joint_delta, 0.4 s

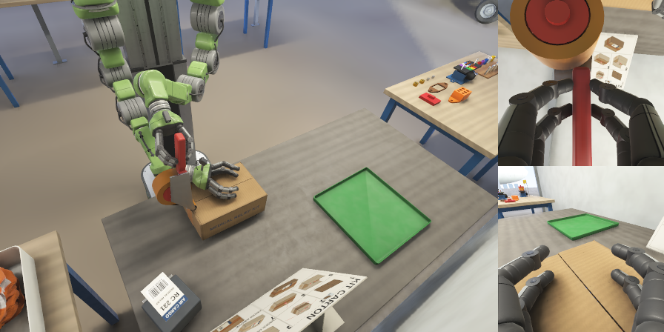R joints -4 -6 52 42 98 -65 21, 640 40 130, 51 84 -16, 85 -52 0, 75, tips 19 -46 146, 18 45 146, -18 48 147, -18 -45 147. L joints -45 17 48 65 -11 -94 -23, 638 -143 323, 88 -1 -47, -3 100 -8, 15, tips 19 16 146, 18 -16 145, -18 -15 146, -18 16 147. Torso joints 651. Base. Camera 1196 -275 910, -56 38 -73, 49 87 7

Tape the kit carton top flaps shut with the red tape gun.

R499366588576446560536480t500511500i500489500m500486500r500509500 L533447512578539493478485t500473485i500537479m500537478r500459474 T498 B500500500
